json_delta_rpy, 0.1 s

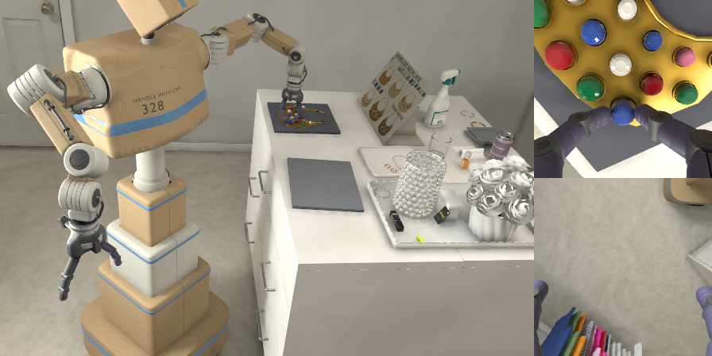R 405 -524 177, 0 0 -100, 0 100 0, 126, tips 0 -74 146, 0 74 147. L 110 684 35, 0 0 -100, 95 30 0, 19, tips 0 18 146, 0 -18 146. Base. Camera 1188 -994 1071, -47 68 -56, 78 62 9

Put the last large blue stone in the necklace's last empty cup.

{"left": {"position": {"x": -0.1, "y": -0.5, "z": -2.1}, "grip": 0.04}}
